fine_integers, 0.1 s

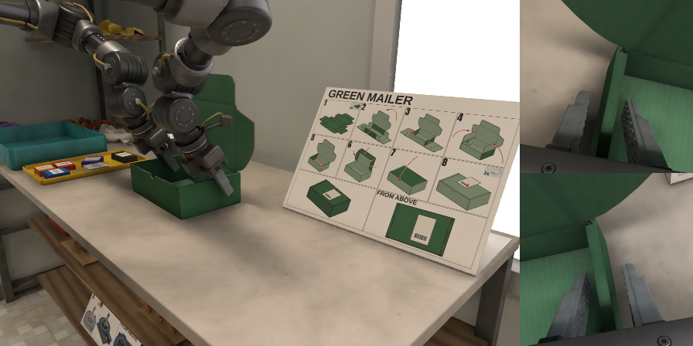R 563 -115 50, 51 -3 -86, -5 -100 0, 32. L 576 126 51, 51 -2 -86, -5 -100 -1, 32. Base. Camera 21 -817 354, 65 70 -29, 73 -69 0
56278,-11475,4963,30146,-708,8282,3213,57569,12632,5078,30237,-732,8357,3248,0,0,0

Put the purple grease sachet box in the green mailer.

56196,-11518,8792,30315,-705,7823,3213,57489,12703,8868,30324,-696,7923,3248,-2,0,-3
